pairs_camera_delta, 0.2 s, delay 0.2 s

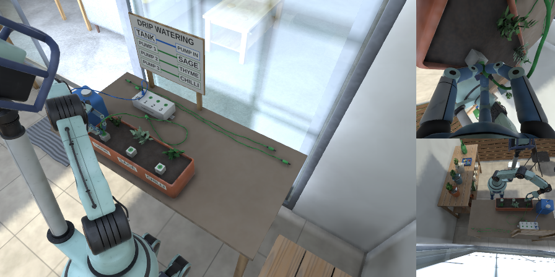R -470 -37 1220, 62 67 41, 68 -21 -70, 10, tips 0 -15 146, 11 1 143, -13 5 144. Base. Camera 1855, 0 -64 -77

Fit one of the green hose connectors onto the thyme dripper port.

position x=+0 y=-3 z=-3 rotation rx=+0.7 ry=-1.7 rz=+1.4 grip=+5 thumb thumb_x=+0 thumb_y=-2 thumb_z=-1 index index_x=+2 index_y=+2 index_z=+0 middle middle_x=-2 middle_y=+2 middle_z=+0 | base forward=+0 left=+0 turn_left=+0.0
